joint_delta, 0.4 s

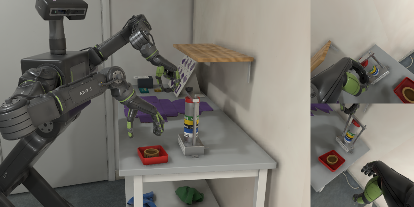R joints 72 76 -58 128 82 -68 21, 410 -248 171, 1 0 -100, 86 52 1, 71, tips 15 4 124, 21 90 126, 4 90 125, -12 90 122, -27 90 109. L joints 126 20 -103 109 83 -85 99, 459 30 259, 4 1 -100, -98 -19 -4, 24, tips 15 -26 124, 24 -64 125, 6 -65 125, -10 -42 56, -22 -42 50. Torso joints 376. Base. Camera 598 -1274 558, -14 95 -27, 99 15 0

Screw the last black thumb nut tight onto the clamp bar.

R500500500500500500500499t500500500i500500500m500500500r500500500l500502500 L466430498300498539365485t502483495i499509497m500507498r500501500l501501500 B500500500
